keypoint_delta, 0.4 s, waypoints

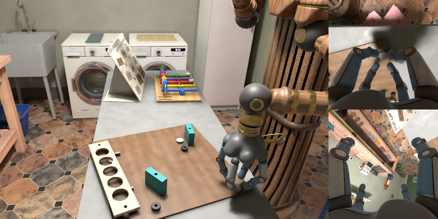R -200 -3 1272, -55 82 -17, 26 -3 -97, 195, tips 0 -110 179, 109 0 179, 0 109 179, -109 0 179. L 246 564 612, 0 100 0, 78 0 -62, 41, tips 0 30 178, 30 0 179, 0 -30 178, -31 0 179. Base. Camera 611, 1 46 89, 100 -3 0

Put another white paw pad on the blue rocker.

R499500500501500500501500500m500500500r500500500 L500524502494500505506500495t500498500i496500500m500504500r504500500 B500500500
